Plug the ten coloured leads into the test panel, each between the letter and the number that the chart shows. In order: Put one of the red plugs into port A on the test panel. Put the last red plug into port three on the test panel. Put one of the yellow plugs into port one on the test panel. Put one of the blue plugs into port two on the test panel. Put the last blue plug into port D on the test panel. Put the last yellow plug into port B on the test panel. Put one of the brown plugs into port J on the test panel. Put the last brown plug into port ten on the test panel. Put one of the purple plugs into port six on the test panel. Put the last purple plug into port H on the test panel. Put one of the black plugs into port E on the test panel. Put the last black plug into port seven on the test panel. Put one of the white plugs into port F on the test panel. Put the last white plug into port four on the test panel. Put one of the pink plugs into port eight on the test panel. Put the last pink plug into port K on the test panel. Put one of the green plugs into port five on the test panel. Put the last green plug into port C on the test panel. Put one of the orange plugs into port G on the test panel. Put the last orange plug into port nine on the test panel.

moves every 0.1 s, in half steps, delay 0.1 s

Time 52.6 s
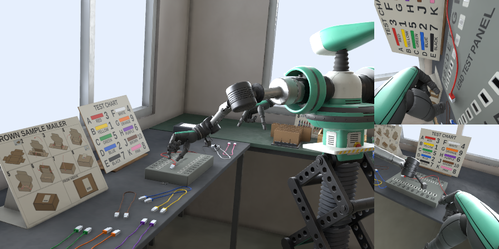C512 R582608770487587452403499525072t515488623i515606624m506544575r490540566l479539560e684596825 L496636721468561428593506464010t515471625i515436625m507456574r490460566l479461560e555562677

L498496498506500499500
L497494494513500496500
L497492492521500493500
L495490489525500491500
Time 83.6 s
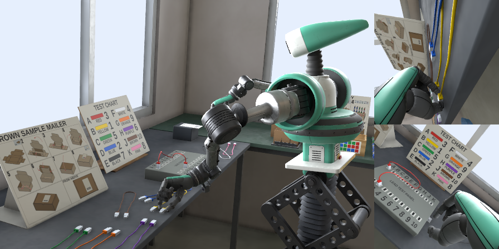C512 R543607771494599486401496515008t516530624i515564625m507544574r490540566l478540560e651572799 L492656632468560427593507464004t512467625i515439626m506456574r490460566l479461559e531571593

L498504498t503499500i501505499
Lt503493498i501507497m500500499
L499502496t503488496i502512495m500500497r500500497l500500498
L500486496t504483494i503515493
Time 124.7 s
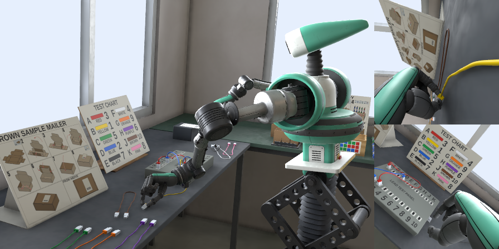C512 R543607771495599486401497515008t516530624i515564625m507544574r490540566l478540560e651572799 L476655637465564432593528478000t512462623i517442625m507456568r490460560l479461555e526571603

L502494498m500500497r500499497l500500498
L502484498
L502478498t504491497m500500497l500499498e509498479
L500478498t503494499m500499498r499499499e511500479
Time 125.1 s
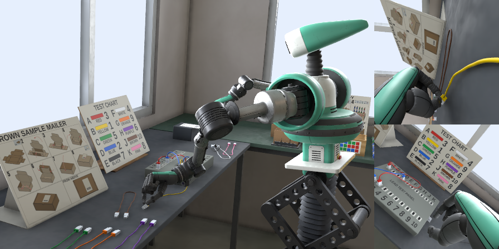C512 R543607771495599486401497515008t516530624i515564625m507544574r490540566l478540560e651572799 L476653637465564432594527478000t514456621i518449623m507456565r491460557l479461552e526570602

L500486498t502497499i500504498m500499498
Lt503495499i501506498r499498499l500499499
Lt502503502i499498502m499501511r500501509l500501508
Lr500501510
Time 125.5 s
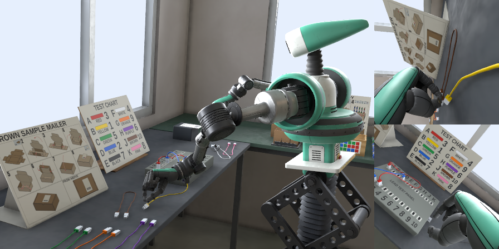C512 R543607771495599486401497515008t516530624i515564625m507544574r490540566l478540560e651572799 L476651637465564432594527478000t513457622i517448624m507455563r490458556l478459551e528570599

L500498500500502498500t502509502i498492501m500501506r500501506l500501505
L498494498497504494500t501511501i498489500m500500503r500500502l500500502
L497492496494506487500r500500501
L495488493492508481500
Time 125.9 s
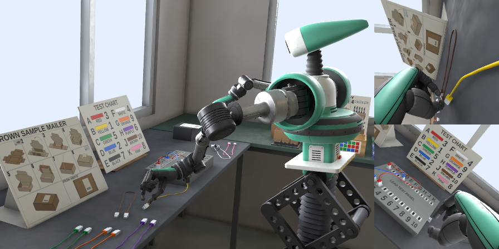C512 R543607771495599486401497515008t516530624i515564625m507544574r490540566l478540560e651572799 L476650637466564431594524476004t515467624i516440625m506457573r490460565l478461559e528570598

L495488491491510477500i500498500
L495488491491510479500
L497492496492508485500
L498494498
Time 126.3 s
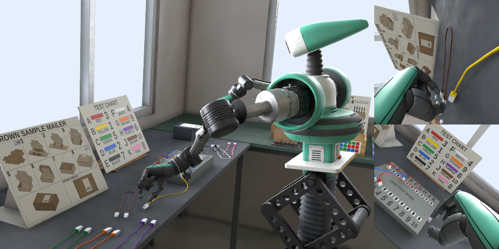C512 R543607771495599486401497515008t516530624i515564625m507544574r490540566l478540560e651572799 L475648635471564429595508468009t515470624i515437625m506456574r490460566l478461559e530567595

hold
L500500500500500498500
hold
hold
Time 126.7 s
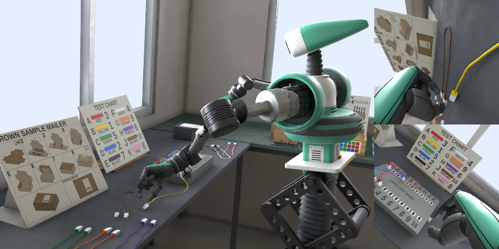C512 R543607771495599486401497515008t516530624i515564625m507544574r490540566l478540560e651572799 L475647635471564429594506467009t515470624i515436625m506456574r490460566l478461559e530566594

L505514505
L511528509
L511534511
L505526511
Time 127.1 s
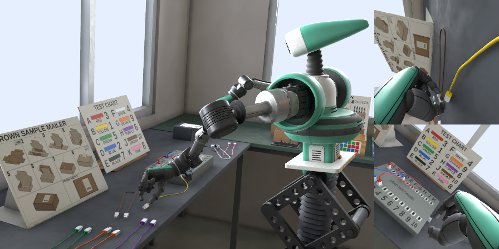C512 R543607771495599486401497515008t516530624i515564625m507544574r490540566l478540560e651572799 L476651636471564429594506467009t515470624i515436625m506456574r490460566l478461559e529567596

L497512508
L487498506
L483492506
L481492508
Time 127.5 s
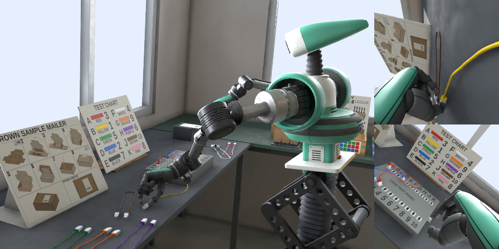C512 R543607771495599486401497515008t516530624i515564625m507544574r490540566l478540560e651572799 L475653638471564429594506467009t515470624i515436625m506456574r490460566l478461559e528569598

L481496506e492496513
L483498506498500502500
L494488501
L506474497500500500500
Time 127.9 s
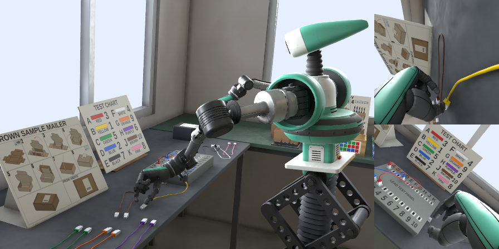C512 R543607771495599486401497515008t516530624i515564625m507544574r490540566l478540560e651572799 L471653639471563428594506467009t515470624i515436625m506456574r490460566l478461559e527568600

L519468492
L525474491
L519486494
hold
